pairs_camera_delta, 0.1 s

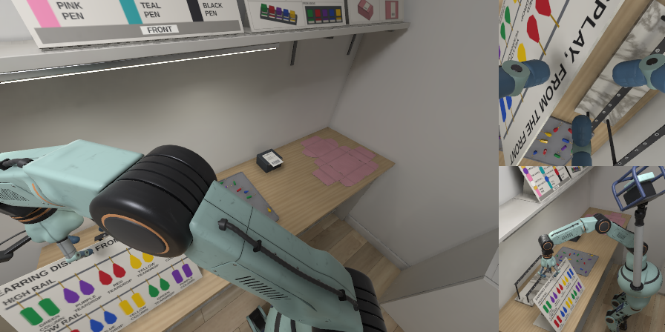R -437 204 455, 1 72 70, -52 -59 62, 55, tips 0 -36 139, 30 17 136, -30 17 137. Base. Camera 739, 0 -72 -70

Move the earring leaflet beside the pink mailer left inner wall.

position x=+1 y=+19 z=+10 rotation rx=+0.0 ry=+0.1 rz=+0.1 grip=-7 thumb thumb_x=+0 thumb_y=+3 thumb_z=-5 index index_x=-4 index_y=-2 index_z=-4 middle middle_x=+4 middle_y=-2 middle_z=-4 | base forward=+0 left=+0 turn_left=+0.0
